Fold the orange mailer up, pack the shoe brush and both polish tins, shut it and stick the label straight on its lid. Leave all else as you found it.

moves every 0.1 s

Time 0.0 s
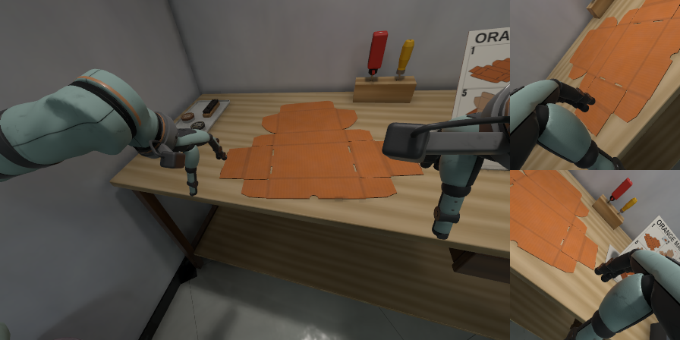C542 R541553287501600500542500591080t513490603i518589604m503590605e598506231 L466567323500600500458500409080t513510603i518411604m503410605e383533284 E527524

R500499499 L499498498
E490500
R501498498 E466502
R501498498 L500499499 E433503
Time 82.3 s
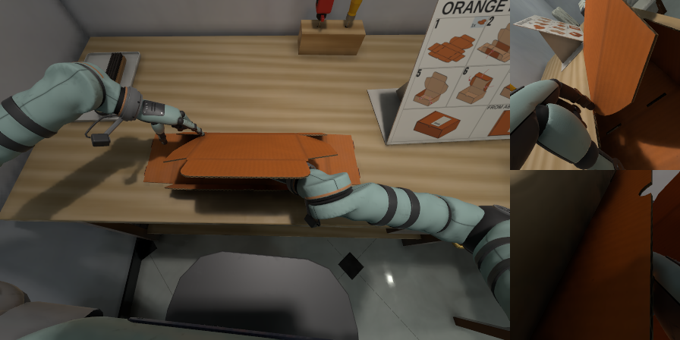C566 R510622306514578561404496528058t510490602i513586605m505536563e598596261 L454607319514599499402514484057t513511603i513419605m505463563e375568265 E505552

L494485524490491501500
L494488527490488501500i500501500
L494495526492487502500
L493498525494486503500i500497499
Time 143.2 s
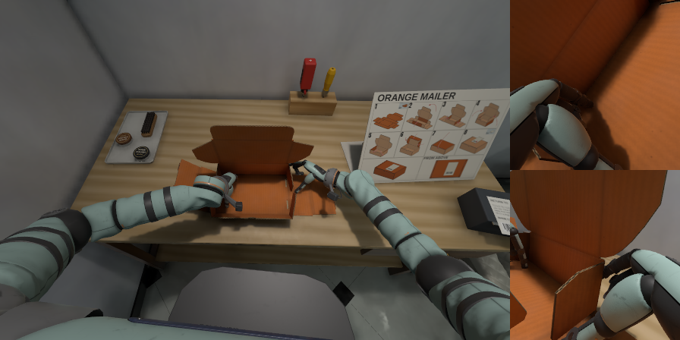C557 R529656343427568499461459583057t514490603i513583605m505537562e587612260 L478661333501600501477501403062t513512602i513413604m505463562e406603280 E505552

L499476494
Rt478488490 L499461496502501499500t500498501e488489502
L497458497506504498500t497504500i499491498e483484503
R500509494 L492461500510507497500t497506499i500487497
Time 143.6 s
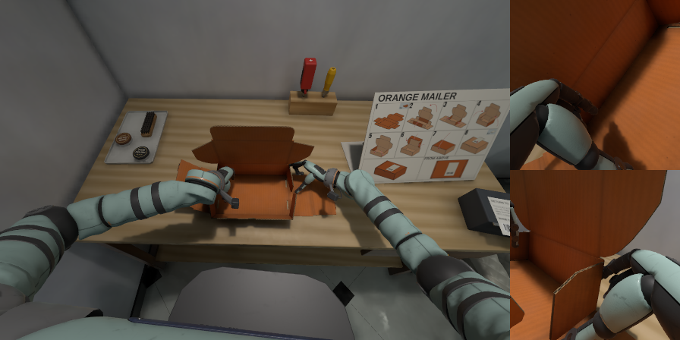C557 R529656342427568499461460583058t515489603i514581606m505537562e587612259 L477648330502600505474506403050t515506604i513423607m505463562e401599279 E505552

Rt478490490 L487464505513509496500i500488497
Rt477490490 L486470509514510495500
Rt477491490i501493501 L487478511514510495500t499501500
L492486517512508496500
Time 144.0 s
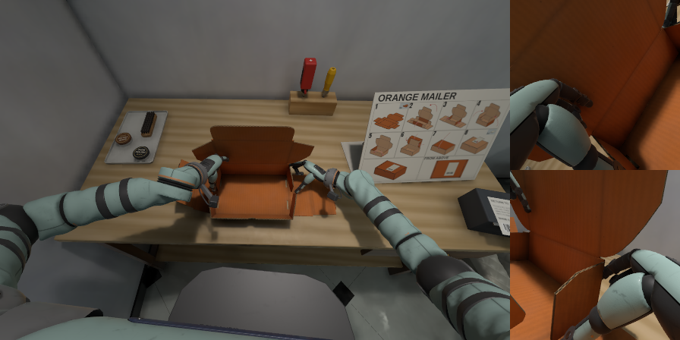C557 R529656342427568499461460583058t515489603i513581605m505537562e587612259 L472635335511596524463527411061t513511603i513412604m505463562e389591276 E505552

Rt476492490 L497493525508504497500
Rt477491491 L499497531506501498500
Rt477492491 L500499533506500498500i498495498e507500509
L501504531506500497500e509504507
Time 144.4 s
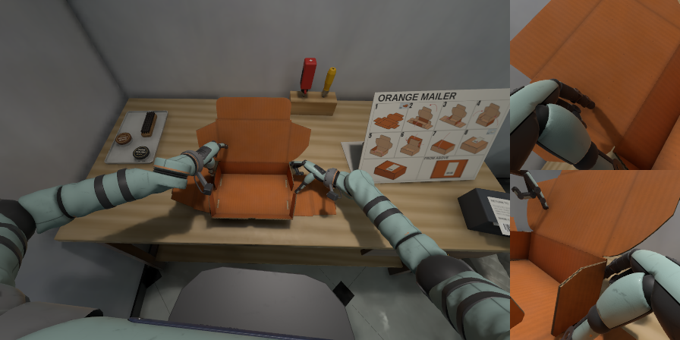C557 R529656343427568499461460583060t516487602i511584604m505537562e587612259 L471634347516593534460537416059t512511603i514416605m505463562e390589279 E505552

R501509494t474495492 L500510528506499497500i498493497e511509504
Rt475495492i505489503 L499509519505499498500i498492497
L500504507
Rt476494492i505489503 L495501496i499496498
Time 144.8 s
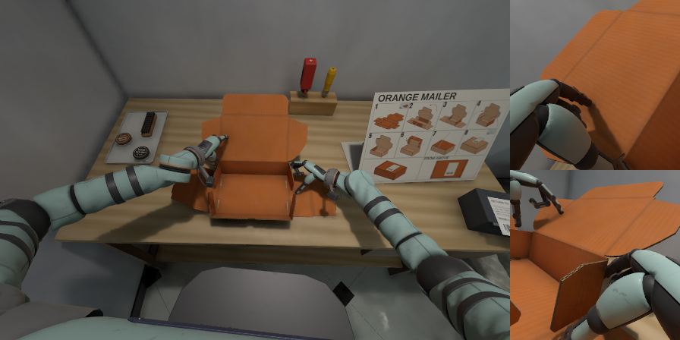C557 R529656343427568498462461584061t516488603i511585604m505537562e587612259 L471637355519590540462544419062t512511603i513409603m505463562e393592279 E505552

Rt477493493i505489503 L487499488i499499499
Rt478493493 L479500489498500501500i499503501
L476502494497500501500i499506502
Ri503490502 L476507498496499502500i500508503
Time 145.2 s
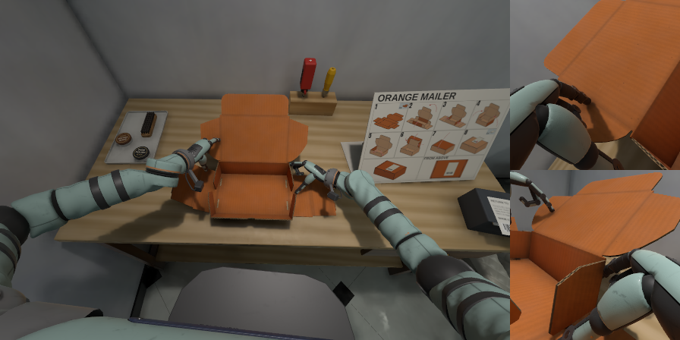C557 R529656343427568498461460583059t517488603i514584605m505537562e587612259 L463637352518590539461543418062t512511603i513408602m505463562e387589275 E505552

Rt478492493 L476511501495499502500i499510503
Rt479492493 L483509501495499502500i499510503
Li499509502
L499491487499501501500i500506501
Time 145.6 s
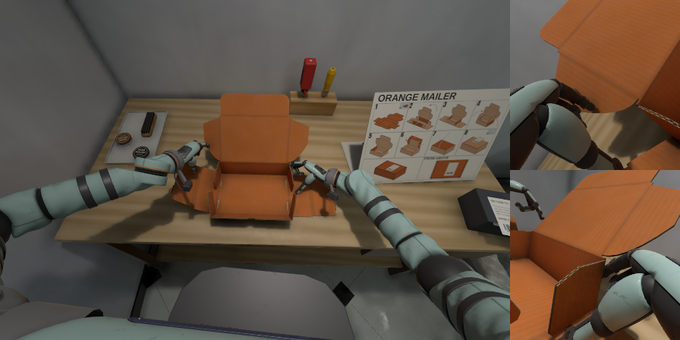C557 R529656343427568498461460583059t517488603i514583605m505537562e587612259 L455640352516593534461538416057t512511603i512419605m505463562e384585274 E505552

Rt478493493i502491502 L499478468499501501500i500504501
L495472457498501501500e477475482
Rt478493492 L491473455498502501500i500498500e476469480
L480484459500504499500i500491498
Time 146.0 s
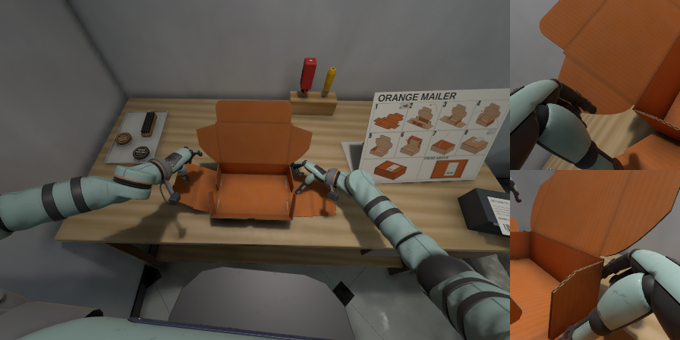C557 R529656342427568498461460583058t517488603i515581606m505537562e588612259 L453630336515593533459536416055t513511603i512422606m505463562e375576267 E505552

Rt479492493i500493501 L468496466503505497500i500489498
Rt483491494 L463505475504504495500
Rt484491494 L463511483503502492500
Rt482491493 L467514488499497490500
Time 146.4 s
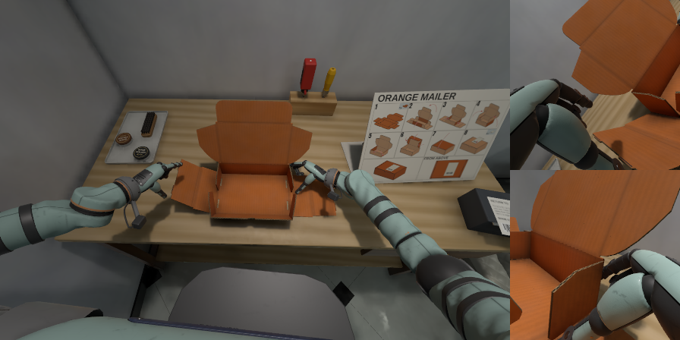C557 R529657343427568498460460583058t517488603i514580606m505537562e587612260 L438631325524590536458543420060t513511603i512412604m505463562e368570247 E505552

Rt481492493i500494501 L474515491495493488500
L484516492492491487500
L493517492490490488500
Rt483491493 L500519493489490489500
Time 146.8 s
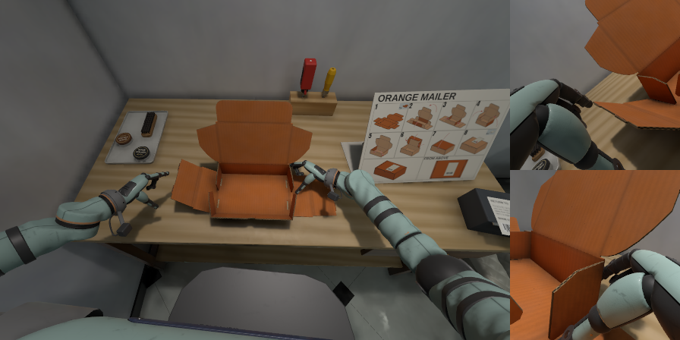C557 R529656343427568498460460582057t517488603i513580606m505537562e587612260 L430639321537588529476540411060t513511603i512411604m505463562e369576237 E505552

L504522493488491489500
Rt484491494 L504515495491494493500
Rt484491494 L503505497
Rt485491494
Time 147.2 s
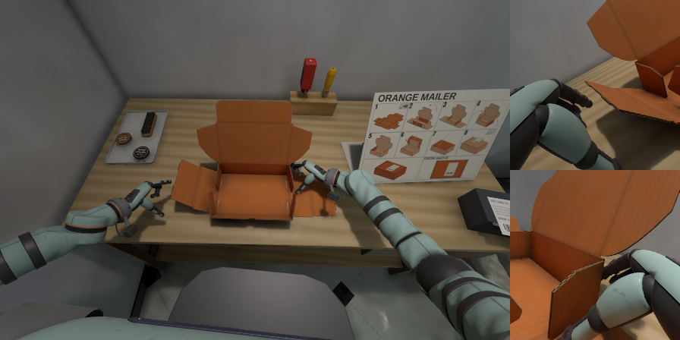C557 R529657343427569498460460582057t517488603i513580606m505537562e587612260 L431646319544587522488530406060t513511603i512411604m505463562e370579236 E505552

Rt484491494 L501499499500500500500
Rt487491494
hold
Ri500494501
hold
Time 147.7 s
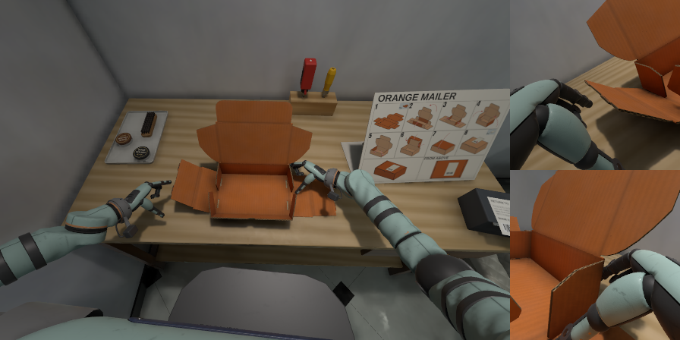C557 R529657343427569498460460582057t518488603i513580606m505537562e587612260 L431646319544587522488530405060t513511603i512411604m505463562e370579236 E505552

Li502499500m500500507
Rt489490494 Li503499500m499492525
Rt490490494 Li504500500m498469539
Rt491490494 Li504500500m499450533
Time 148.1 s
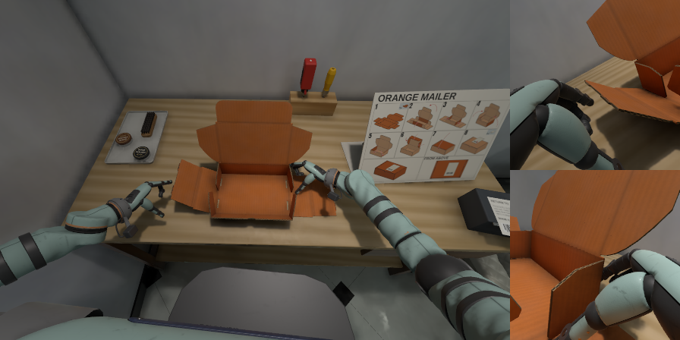C557 R529657342427569498460460582057t519488602i513579606m505537562e587612260 L431646319544587522488530405069t512511603i516411604m504447597e370579236 E505552

Lm500462517
Ri501495501 Lm500477502
Lm500489499
Ri501497501 Lm500493500
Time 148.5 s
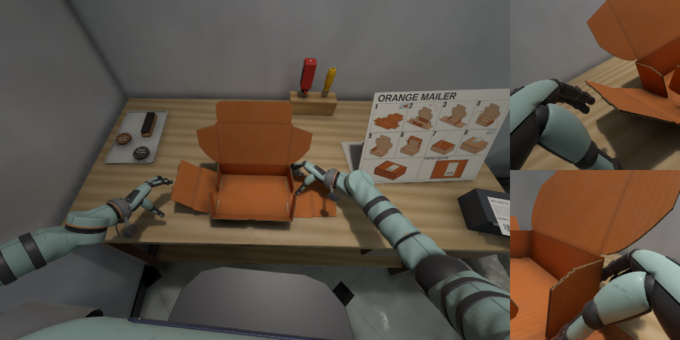C557 R529657342427569498460459582058t520487601i513578606m505537562e587612259 L431646319544587522488530405080t512511603i518411604m503413605e370579236 E505552

hold
Ri501498500
Rt489492496i501498500
Ri501499500
hold
Ri501500500
Ri499500500
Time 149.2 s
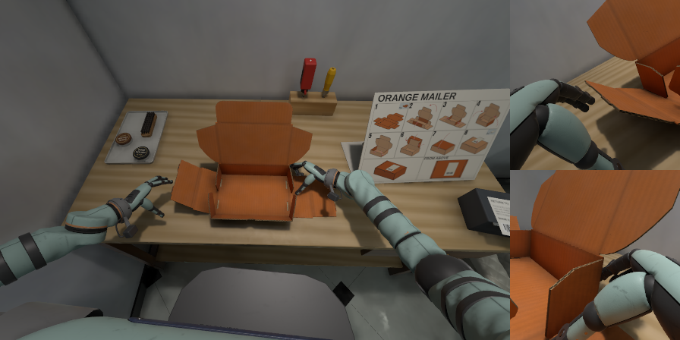C557 R529657342427569498459460582058t521487602i514578606m505537562e587612260 L431646319544587522488530405080t512511603i518411604m504410605e370579236 E505552

Ri499500500
hold
hold
Ri501499500
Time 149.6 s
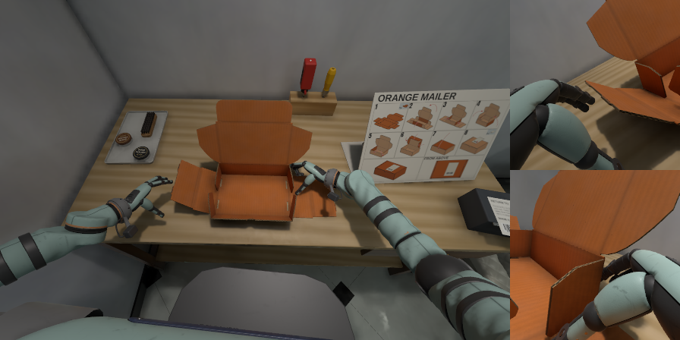C557 R529657342427569498459460582058t521487602i513580606m505537562e587612260 L431646319544587522488530405080t512511603i518411604m504410605e370579236 E505552

Ri501500500
hold
hold
hold
Rt489492496i501499500
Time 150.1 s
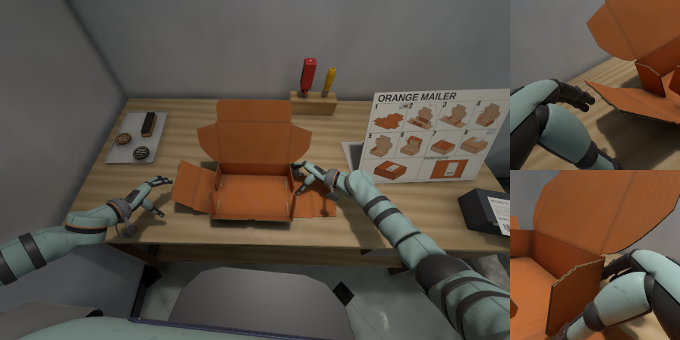C557 R529657342427569498459460582059t521487602i513580606m505537562e587612260 L431646319544587522488530405080t512511603i518411604m504410605e370579236 E505552

hold
hold
hold
Rt490493496i501498501
hold
hold
Rt489493496
Ri500497500
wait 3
Rt489494497
Ri501497501
hold
Rt489495497
hold
Rt489495497i500496501
hold
Rt489496498
hold
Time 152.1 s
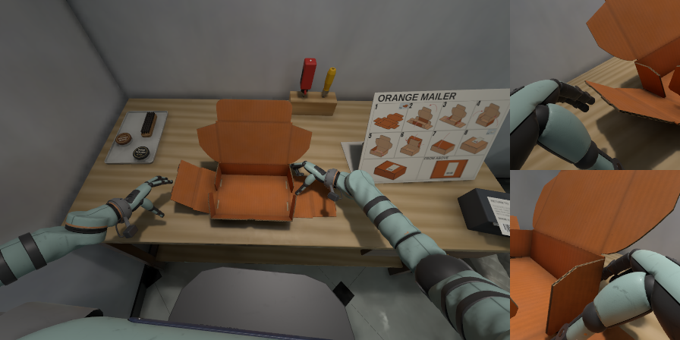C557 R529657342427569498459460582058t521487602i513580606m505537562e587612260 L431646319544587522488530405080t512511603i518411604m504410605e370579236 E505552

Rt489497498
Rt490498498i501497500
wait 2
Rt489499499
Ri501497501
Rt489500499
Rt489500500i501496501
Ri501495501
Rt490501500
hold
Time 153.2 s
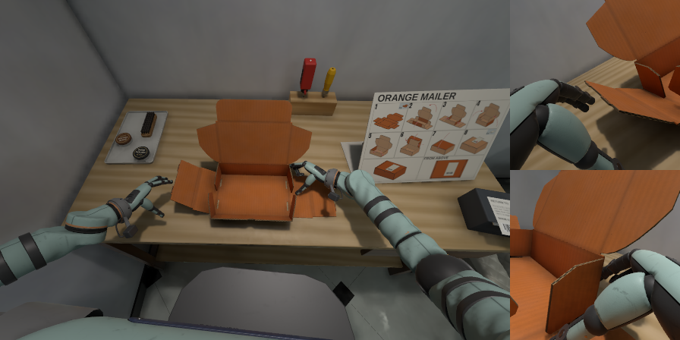C557 R529657342428569497459460582058t522488602i513580606m505537562e587612260 L431646319544587522488530405080t512511603i518411604m504410605e370579236 E505552

Rt491502500
hold
Rt491503501
hold
Rt491504501i500495501
Rt491504501
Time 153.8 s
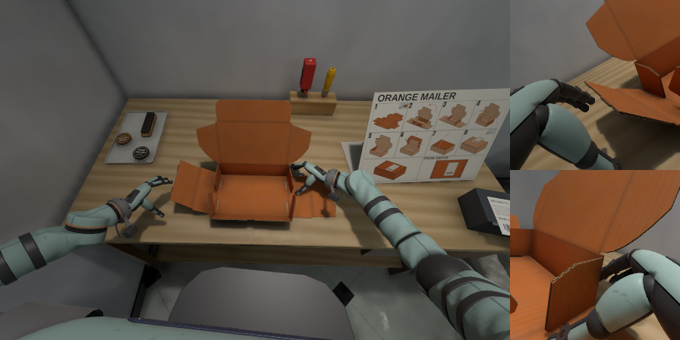C557 R529657342428569497459460582056t523489603i513580606m505537562e587612260 L431646319544587522488530405080t512511603i518411604m504410605e370579236 E505552

Rt491504501i500495501
Rt490503501
R497505497502500501500t488504501 L509500499497497500500
R497505497502499501500t487504501 L522503496494493501500
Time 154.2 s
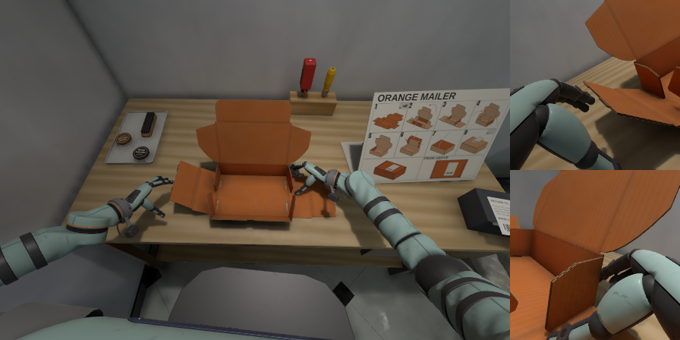C557 R529658342427569498459459582055t524491603i513580606m505537562e587612260 L432646318544587522490529405080t512511603i518411604m504410605e370580237 E505552

R497505497502498501500t486504501 L530503492498490501500e509520503
L533499489505488501500e519537482
R497506497502498500500t484503500i501496501 L532496487510488501500e530547466
R497506497502497500500t484503500 L530496486513488501500e539548459
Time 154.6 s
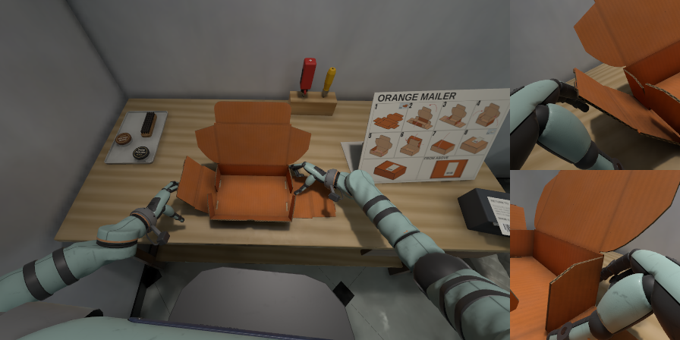C557 R529658342427568495457459580053t524492603i513580606m505537562e586612261 L446646315538586533505533406080t512511603i518410604m504411605e378594231 E505552

Rt483503500 L530498488512488501500i500501500
R496506498502498500500i502496501 L532498491511488502500
R497506498502497500500t482502499 L535498494508489503500
Rt481502499 L537499496504490503500e549529488
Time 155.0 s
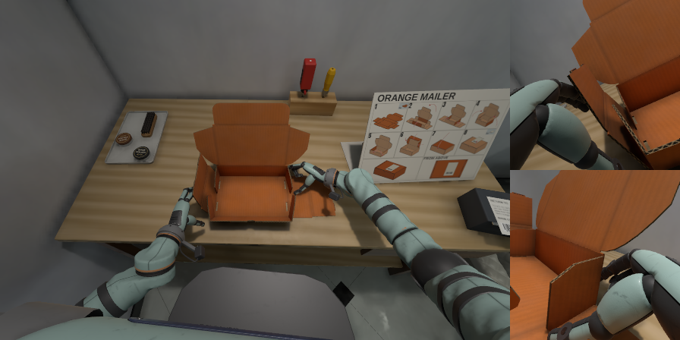C557 R529658342427568493454460579053t524494603i513581606m505537562e585611263 L459645311528581552520548415080t512511603i517411603m504411605e399612218 E505552

R497506498502498500500i502496501 L528498504501493503500
Rt481503500 L514496515498498503500
L505496522496501503500i501503501
Rt480503500 L503496524494502503500i501504501
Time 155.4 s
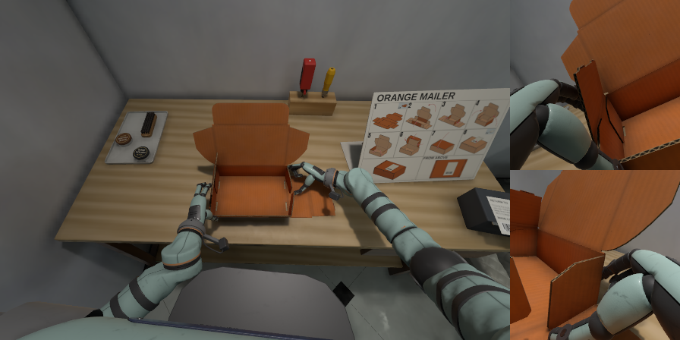C557 R528658342427568492453460579053t524494603i513583605m505537562e585611263 L467644316521583552523548415080t512512603i517411604m504411605e409618222 E505552

Rt479503500 L505496520495505505500i501506502
Rt478503500 L508495513497509507500t501498501i501506502
Rt477503499 L509495507497513509500i501506502e484495528
Rt476502499i503495501 L510496505497516509500t503495502i502505501e480492530
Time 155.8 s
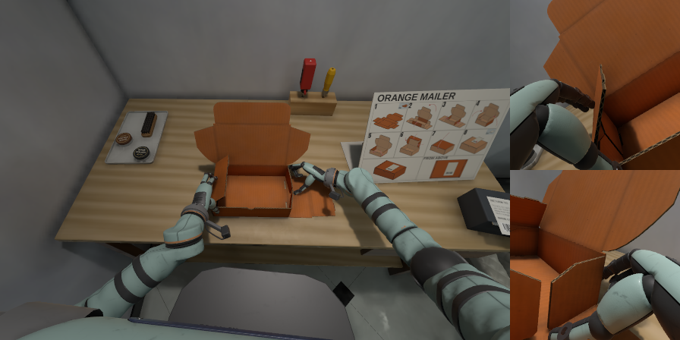C557 R528658342427568492453460579053t524494603i512583605m505537562e585611263 L469643322518587545508544411080t511514602i516417605m504411605e406618234 E505552

Rt476502498 L511499504496516509500e482490531
Rt475502498 L511501504494516510500t503493503i503504501e486490532
Rt476502498i503494501 L510502504491515510500t503492503i503505501e490490534
L509504504488512510500t502492503i502503501
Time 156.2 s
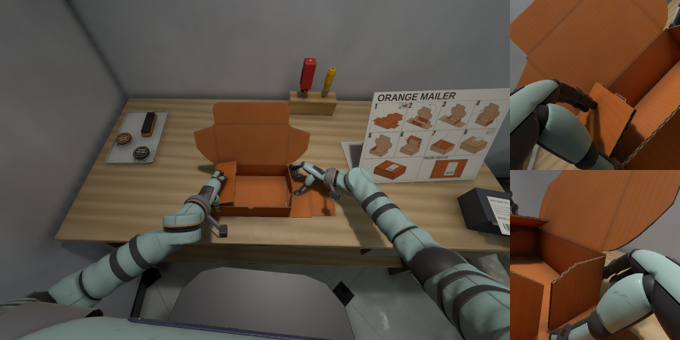C557 R528658342428568491453461579053t523494603i512582605m505537562e585611263 L474643322514593534481536409080t513514602i518420606m504411605e401614247 E505552

L507505505486509510500t502492503i501504501
Ri503493502 L505506506485506510500t502491503
Rt476503499i504493502 L503507506484503509500t501490503i501502500
Ri504492502 L502508505483500508500t501489504i501500500
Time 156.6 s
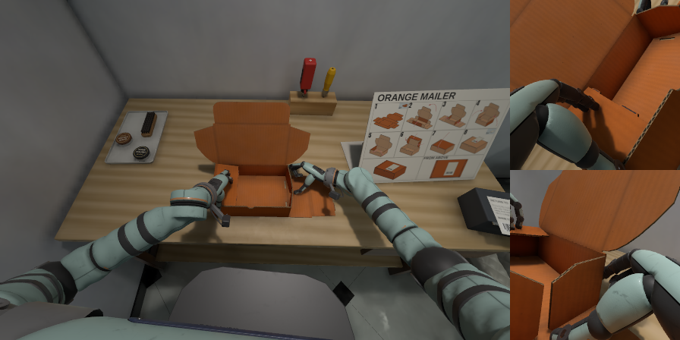C557 R528658342428568492453461579052t523495603i512583605m505537562e585611263 L475646323502599513469513406080t514514602i518422607m503410605e403613259 E505552

L500509506482495507500t500488504
Rt475502498 L497509506483492505500t500487504i499491499e519503517
R498506498t474501497 L494507498488497503500i499490498
Rt474500497i504491502 L492505488494507502500t501485504i499491498m499503501
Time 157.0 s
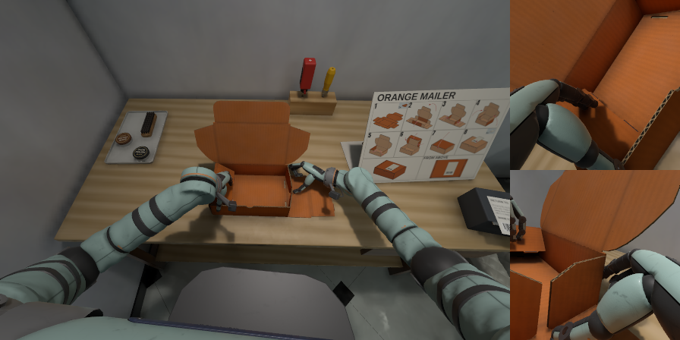C557 R528658342427568492454460579050t522497604i513583605m505537562e585611263 L474648323494599491474490404080t513512603i518415606m505407605e409614264 E505552

L490504486499514501500m499504501
L490503492503517499500t499493501m498505501
L490503498504518498500t499500500m498505501
L490503500504518499500t498503500m498505501
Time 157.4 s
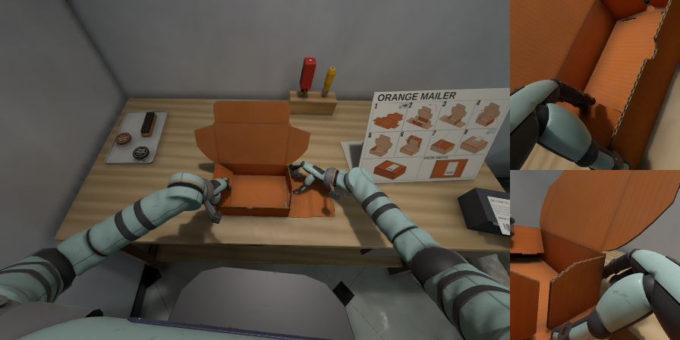C557 R528658342427568492454461580050t522497604i513582605m505537562e585611263 L471650319493600495452493413078t515501606i518411604m504409605e399609263 E505552

Rt475500498 L490503501504517499500t498505499m499505501
R498506497504498500500 L490503502504517499500t498505499m499505501
Rt475500497 L489503503503518499500t497504499
L490502503503518499500t495503499
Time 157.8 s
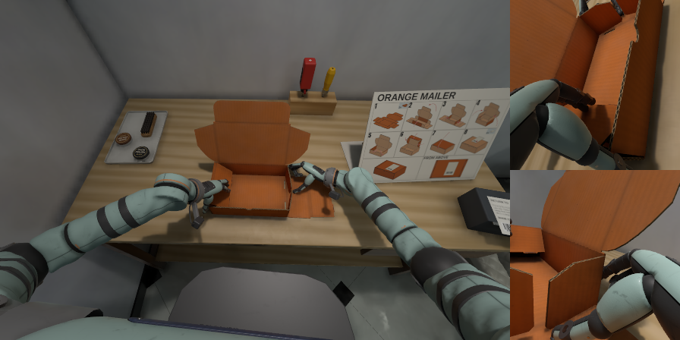C557 R528658342427568492454460579049t523498604i514582605m505537562e585611263 L467651320494600504430498429080t515509604i518411604m503410605e391602264 E505552

Rt473499497 L491501505502518499500
Rt473500497 L492500506501518500500t499501500
L492499508501518501500t501501500
Rt472500497 L492499509501519501500m500503500
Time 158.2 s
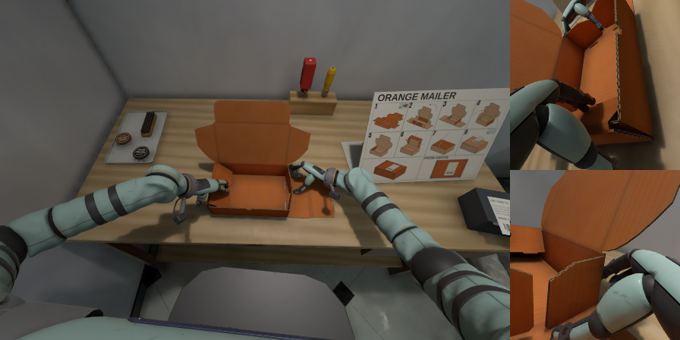C557 R528658342427568492454460579049t522497604i514582606m505537562e585611263 L465651322496600508413500451080t512510603i518411604m503411605e386593269 E505552

Rt471500497i502492502 L493500510500518500500
L494500510500518500500
Rt470501496 L495500510501518501500
Rt470501496 L496500510501518501500m499502501
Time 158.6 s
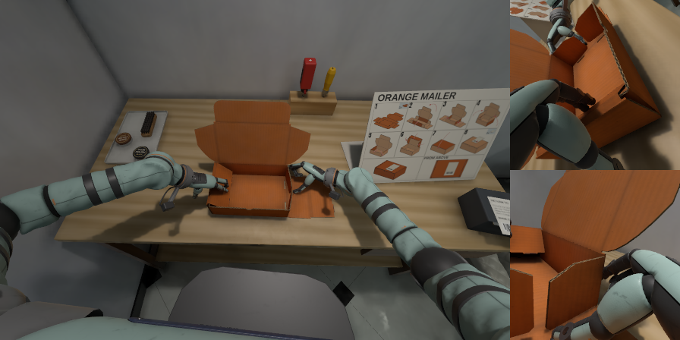C557 R528658342427568492454460579050t522497604i513582606m505537562e585611263 L463651327498599511403500477080t512511603i518411604m504412605e386586277 E505552

L496500510500518500500m499501501
Rt469501495i503492501 L497500511500518500500
Ri503493501 L498500509501513500500
Rt470501495
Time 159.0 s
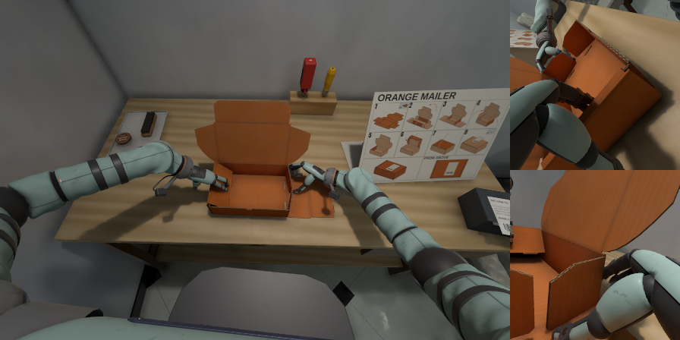C557 R528658342427568492454460579050t522497604i513581605m505537562e585611263 L462652331501599512400501503080t512511603i518411604m503411606e389584282 E505552

Rt473501496 L499500501500501501500m499501500
Rt467502495i503493502
Rt470501496
Ri503492502
hold
Rt472501496 Li499501500
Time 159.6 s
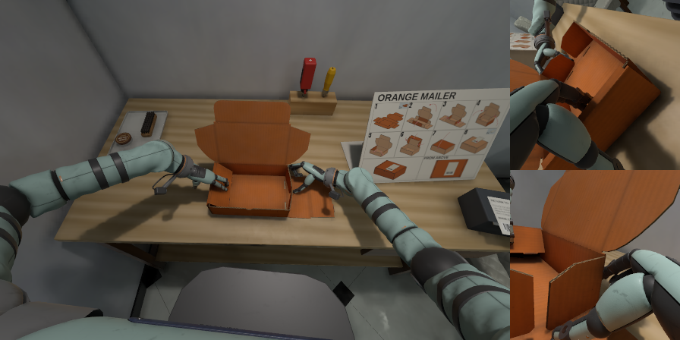C557 R528658342427568492454460579049t522497604i513582606m505537562e585611263 L462652331501599512400500504080t512511603i518410604m503410605e389584283 E505552

hold
Rt473501497i504492502
Lm500501500
hold
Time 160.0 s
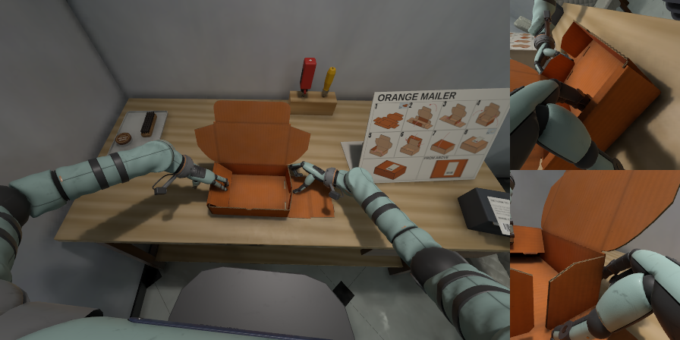C557 R528658342427568492454460579049t522497604i514582606m505537562e585611263 L462652331501599512400500504080t512511603i518412604m503411605e389584282 E505552

L499499500m501501500
Rt472501497i503492501
Rt473501497
hold
Rt472501497
Rt471501497i502492502 Li500499500m501500500
hold
Rt470501497
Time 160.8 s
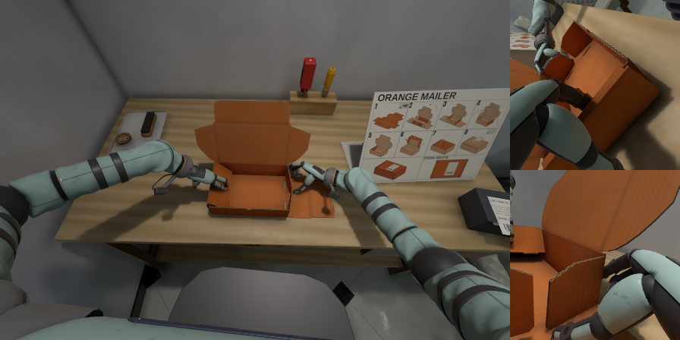C557 R528658341427568491454460579049t522497604i513582605m505537562e585611263 L462651331500599512400500504080t512511603i518410604m504410605e389584282 E505552

Rt469502496 Lm500500501
hold
Rt468502495
Li500502500m499502500
Rt467502495
Rt469502495
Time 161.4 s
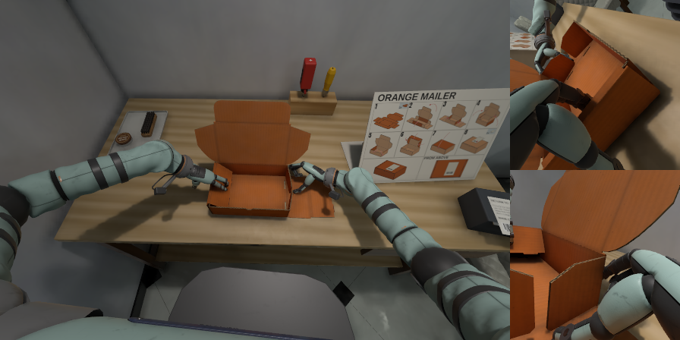C557 R528658342427568491454460579050t521497604i513582606m505537562e585611263 L462652331501599512400500504080t512511603i518411604m503410605e389584282 E505552

Rt468502495
Lm500501500
Rt470501495
hold
Rt471501495
Rt470502495 Lm501500500
Rt470502496 Li501499499
Rt471501496
Rt472501496
Rt473500496 Lt500499501i500501500m500501500
